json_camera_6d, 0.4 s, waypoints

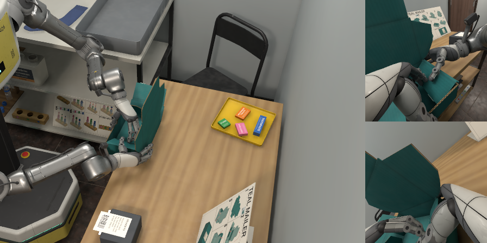R -189 85 1721, 13 -55 83, 94 32 6, 101, tips 10 -5 133, 25 113 134, 7 111 136, -12 112 132. L -256 51 1764, -27 85 45, -82 -45 35, 83, tips 11 -1 134, 25 -101 136, 7 -100 135, -11 -101 131. Base. Camera 2137, 5 -69 -72
{"right": {"position": [-0.189, 0.085, 1.721], "rotation": [0.301, -0.772, -0.559, 0.945, 0.321, 0.065], "gripper": 0.101, "thumb": [0.010, -0.005, 0.133], "index": [0.025, 0.113, 0.134], "middle": [0.007, 0.111, 0.136], "ring": [-0.012, 0.112, 0.132]}, "left": {"position": [-0.256, 0.051, 1.764], "rotation": [-0.500, 0.270, -0.823, -0.822, -0.448, 0.352], "gripper": 0.083, "thumb": [0.011, -0.001, 0.134], "index": [0.025, -0.101, 0.136], "middle": [0.007, -0.100, 0.135], "ring": [-0.011, -0.101, 0.131]}, "base": [0.000, 0.000, 0.000]}

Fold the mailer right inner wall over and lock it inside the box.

{"right": {"position": [-0.184, 0.090, 1.705], "rotation": [0.325, -0.804, -0.499, 0.941, 0.222, 0.255], "gripper": 0.103, "thumb": [0.009, -0.009, 0.133], "index": [0.026, 0.113, 0.135], "middle": [0.007, 0.112, 0.136], "ring": [-0.012, 0.112, 0.132]}, "left": {"position": [-0.257, 0.052, 1.766], "rotation": [-0.505, 0.275, -0.818, -0.805, -0.492, 0.332], "gripper": 0.081, "thumb": [0.011, -0.003, 0.134], "index": [0.025, -0.100, 0.136], "middle": [0.006, -0.100, 0.135], "ring": [-0.012, -0.100, 0.131]}, "base": [0.000, 0.000, 0.000]}
